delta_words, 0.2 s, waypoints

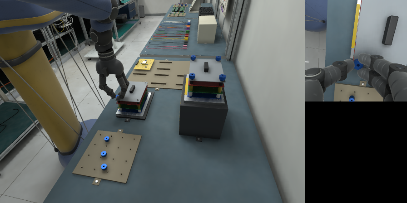R -194 432 606, -1 100 0, 99 1 -13, 5, tips 0 -15 176, 15 13 177, -15 14 178. Base. Camera 538, -4 62 78, 100 7 0

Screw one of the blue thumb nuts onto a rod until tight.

R near 1 ccw 11 open 3t500498500i500502500m500502500 B500500500
